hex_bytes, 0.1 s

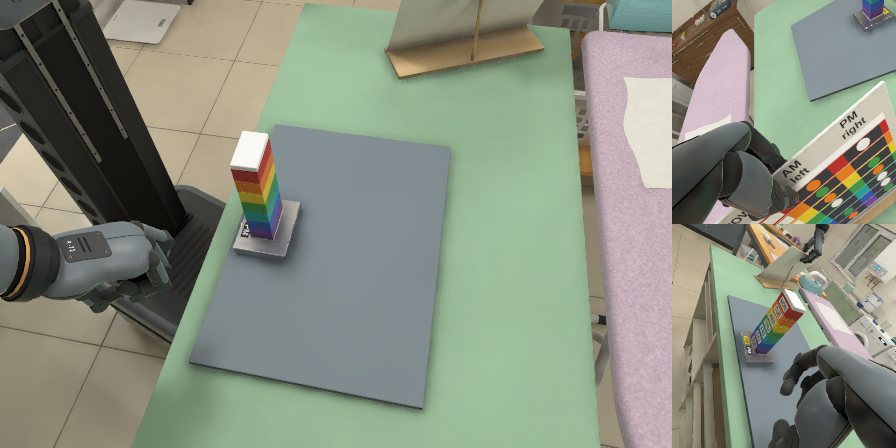R -236 519 266, 1 100 -1, 83 0 57, 14, tips 18 25 108, 26 68 109, 6 44 75, -13 40 67. L 246 476 819, -6 95 30, -20 -31 93, 1, tips 17 -38 124, 24 -56 125, 6 -54 125, -13 -40 66. Base. Camera 674, -2 83 55, 100 2 0

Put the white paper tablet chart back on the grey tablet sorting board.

800800800800800800D80800800800800800800800800800800800800800800800800800800FFF81278E7C37F985A7E780082D7D37FF7FF7F1800800800
